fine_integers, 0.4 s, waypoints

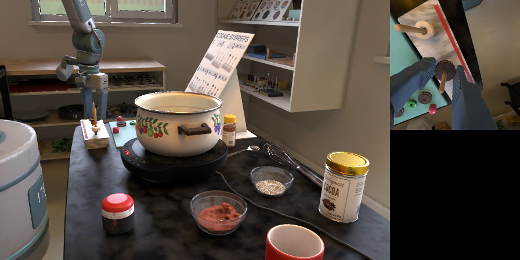R 279 429 75, -6 6 -100, -78 62 9, 34. Base. Camera 284 -710 397, 29 90 -32, 95 -30 2
27885,42874,7531,13482,-27977,-1241,3405,0,0,0

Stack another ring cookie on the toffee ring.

27932,42845,7394,13460,-27979,-1250,4412,4,4,5
